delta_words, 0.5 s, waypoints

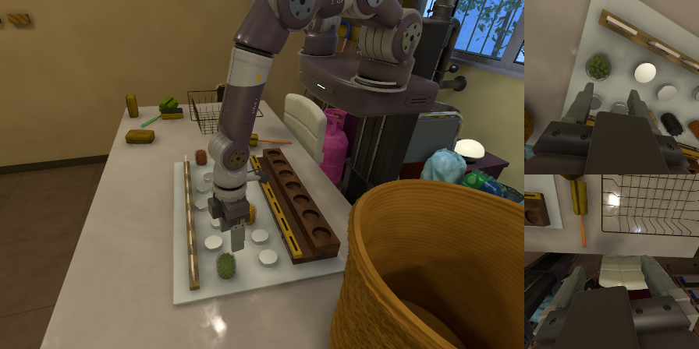R 18 222 1292, 0 100 -1, -47 0 88, 94. L -55 484 491, 0 100 1, -46 -1 89, 59. Base. Camera 582, 2 54 84, 100 -3 0

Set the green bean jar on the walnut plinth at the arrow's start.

R right 0 tipaway 0 L left 11 down 7 near 38 cw 13 B500500500
